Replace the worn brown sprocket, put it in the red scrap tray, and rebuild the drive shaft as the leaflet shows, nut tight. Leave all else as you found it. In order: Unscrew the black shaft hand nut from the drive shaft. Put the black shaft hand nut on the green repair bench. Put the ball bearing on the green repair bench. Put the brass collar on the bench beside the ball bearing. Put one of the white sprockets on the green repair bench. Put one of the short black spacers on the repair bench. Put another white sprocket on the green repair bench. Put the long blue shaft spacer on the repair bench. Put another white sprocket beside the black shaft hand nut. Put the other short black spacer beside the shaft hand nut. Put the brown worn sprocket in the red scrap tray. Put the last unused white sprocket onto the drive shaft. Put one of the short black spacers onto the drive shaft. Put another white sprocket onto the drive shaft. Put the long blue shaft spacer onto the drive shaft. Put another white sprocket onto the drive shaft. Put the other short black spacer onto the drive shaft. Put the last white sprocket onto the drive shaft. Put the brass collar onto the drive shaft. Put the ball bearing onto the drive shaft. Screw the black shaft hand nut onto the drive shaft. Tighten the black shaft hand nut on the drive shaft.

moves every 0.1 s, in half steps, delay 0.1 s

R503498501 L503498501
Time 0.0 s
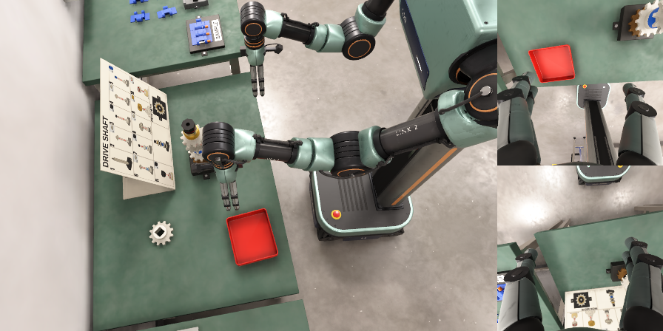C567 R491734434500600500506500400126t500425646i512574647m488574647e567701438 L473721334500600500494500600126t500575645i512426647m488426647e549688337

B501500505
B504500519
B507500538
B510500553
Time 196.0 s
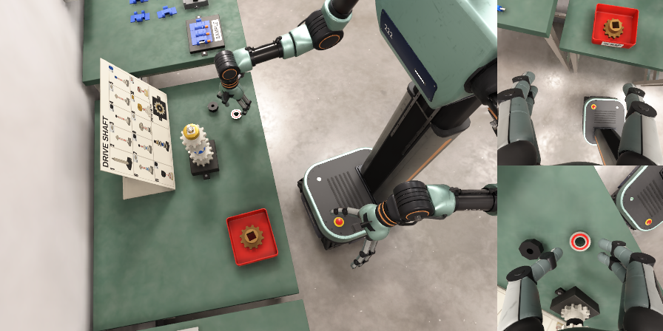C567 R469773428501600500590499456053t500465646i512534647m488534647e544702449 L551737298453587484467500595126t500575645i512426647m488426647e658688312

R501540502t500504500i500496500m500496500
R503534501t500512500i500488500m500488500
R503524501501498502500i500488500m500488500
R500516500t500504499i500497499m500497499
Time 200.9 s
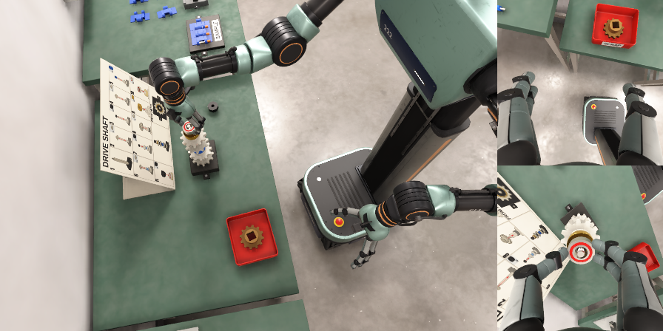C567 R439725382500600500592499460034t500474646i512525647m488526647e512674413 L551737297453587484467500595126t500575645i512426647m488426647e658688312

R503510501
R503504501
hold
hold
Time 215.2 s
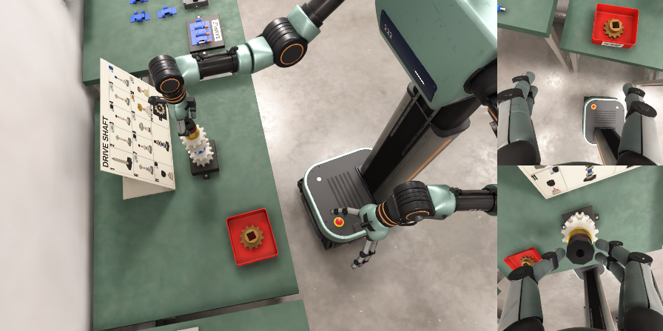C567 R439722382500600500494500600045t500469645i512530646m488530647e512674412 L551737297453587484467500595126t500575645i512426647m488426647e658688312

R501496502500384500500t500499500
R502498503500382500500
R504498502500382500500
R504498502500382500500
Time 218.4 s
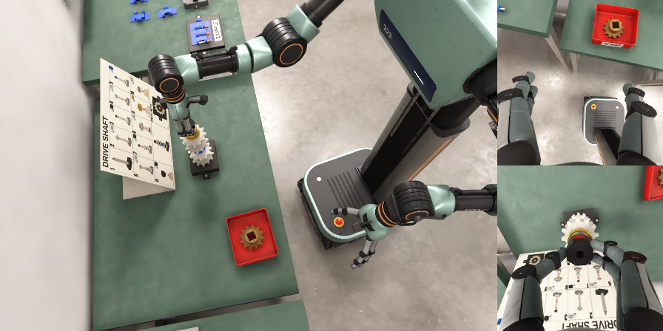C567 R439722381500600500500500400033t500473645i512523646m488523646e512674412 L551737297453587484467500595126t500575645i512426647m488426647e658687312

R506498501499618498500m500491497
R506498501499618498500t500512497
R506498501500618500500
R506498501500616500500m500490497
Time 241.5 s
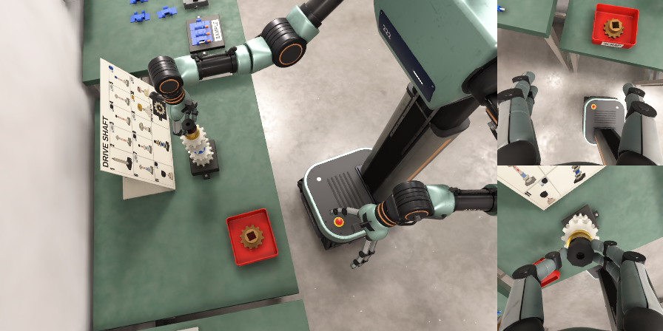C567 R438723382499600500532500595032t500474645i512522646m488525647e512675413 L550737298453587484467500595126t500575645i512426647m488426647e658687312

R510496501499536498500
R510496501499530498500
R510496501499520498500
R509496499499514498500
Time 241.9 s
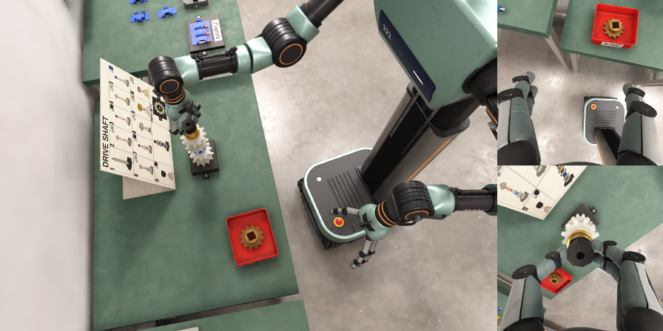C567 R438723382499600500552500585032t500474645i512522646m488525647e512675413 L550737298453587484467500595126t500575645i512426647m488426647e658687312

R509496499500514500500
R509496499500514500500
R504496502500498500500
hold
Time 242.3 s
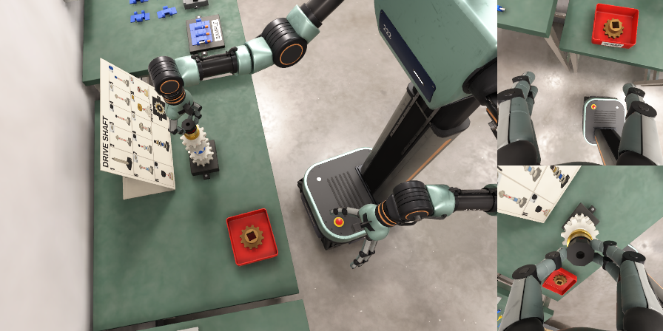C567 R439723382499600500558500581032t500474645i512522646m488524647e512675412 L551737298453587484467500595126t500575645i512426647m488426647e658687312

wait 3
Rt500519494i500487496m500485495
R504494502t500508498i500495498m500494498
R504492502t500499500i500501500m500501500
R503490501t500498500i500502500m500502500
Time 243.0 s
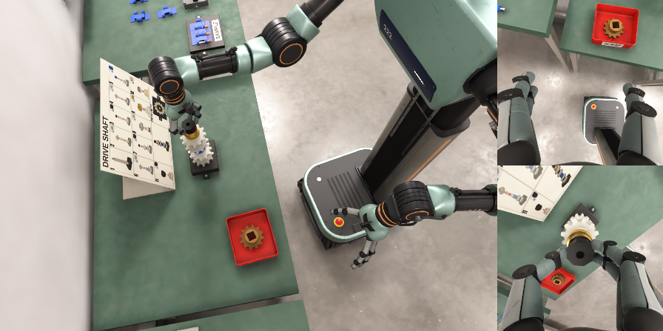C567 R439723382500600500556500583033t500473645i512523646m488524647e512674412 L551737297453587484467500595126t500575645i512426647m488426647e658687312

R504478502t500498500i500503500m500503500
R505470504t500501500i500500499m500501500
R514472515497502507500t500497500i500503500m500503500
R526478529496500512500t500488500i500513500m500512500
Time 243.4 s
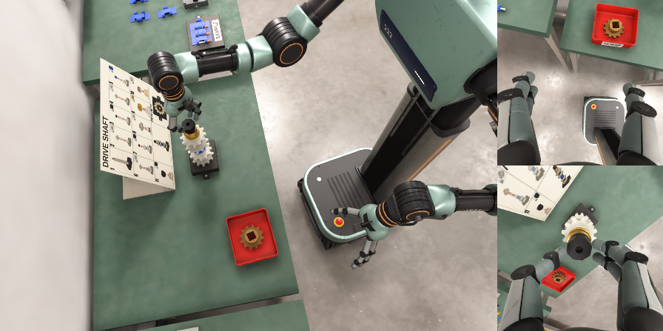C567 R439718382499600500556501583037t500471645i512525646m488527647e512674412 L551737297453587484467500595126t500575645i512426647m488426647e658687312

R541488545495500518500t500480500i500522501m500520500
R549492554494500520500t500477500i500525501m500524500
R556496561492500522500t500484500i500518500
R562494567490500525500
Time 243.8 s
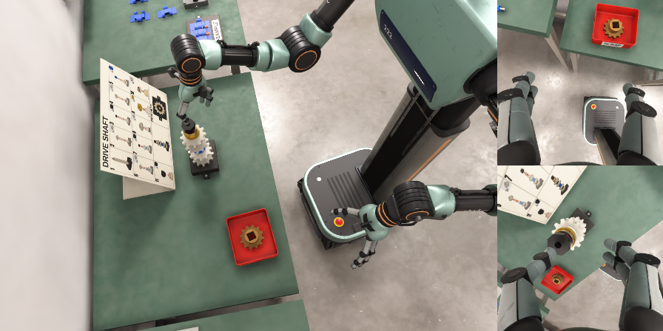C567 R447716391485599496555512582079t500451646i512547647m488547647e523687418 L551737297453587484467500595126t500575645i512426647m488426647e658688312

R566494572490500528500
R561494568491500527500
R551494557494500523500
R542496542495500518500
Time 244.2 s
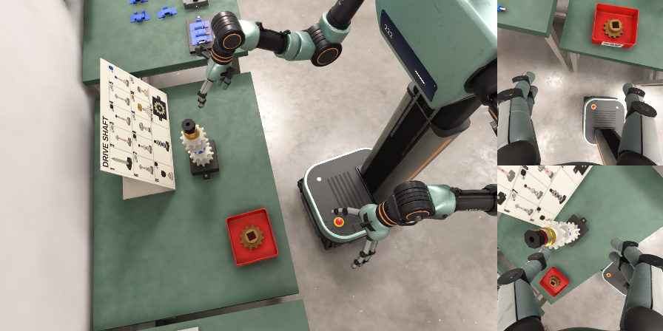C567 R459715405466593489551528581090t500446646i512552647m488553647e541701432 L551737298453587484467500595126t500575645i512426647m488426647e658688312

R527496528496500512500
R514498515
hold
hold
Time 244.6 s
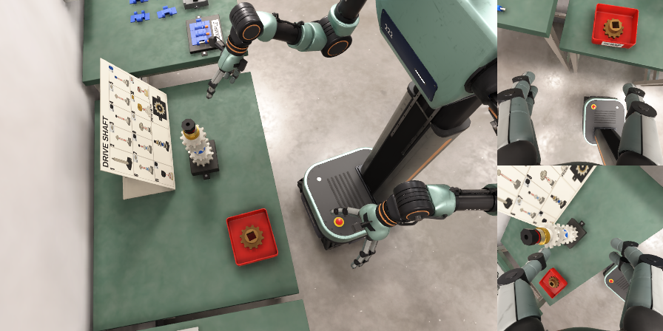C567 R464714410459590487549534580090t500446646i512553647m488553647e550704443 L551737298453587484467500595126t500575645i512426647m488426647e658688312

hold
hold
hold
hold
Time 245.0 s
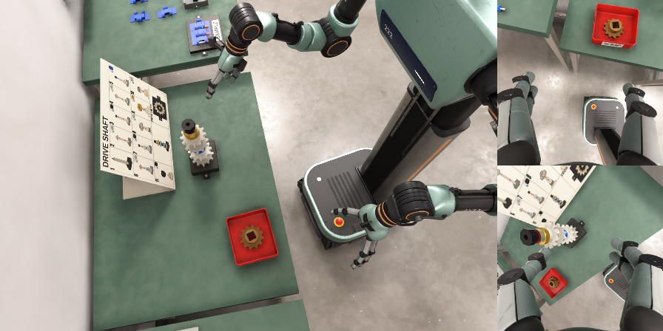C567 R464715410460590487549534580090t500446646i512553647m488553647e550704443 L551737297453587484467500595126t500575645i512426647m488426647e658688312

hold
hold
hold
hold
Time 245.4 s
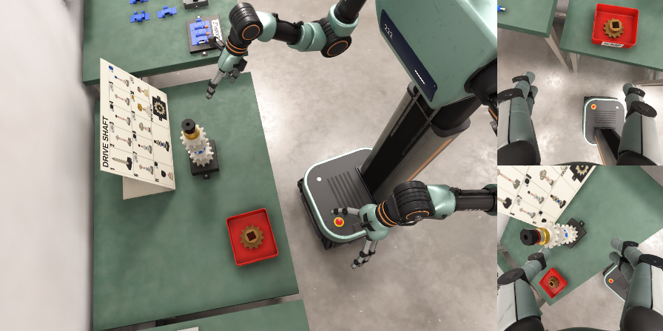C567 R464715410460590487549534580090t500446646i512553647m488553647e550704443 L551737297453587484467500595126t500575645i512426647m488426647e658688312

hold
hold
hold
hold
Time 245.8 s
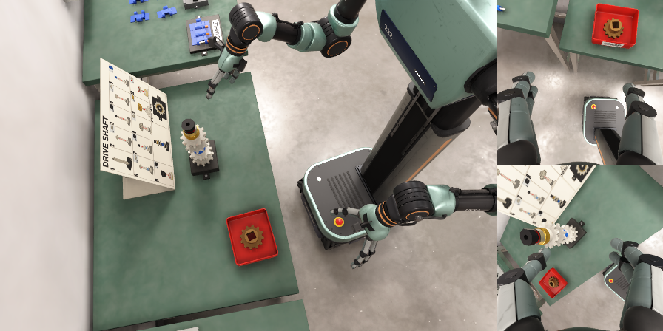C567 R464715410460590487549534580090t500446646i512553647m488553647e550704443 L551737297453587484467500595126t500575645i512426647m488426647e658688312

done
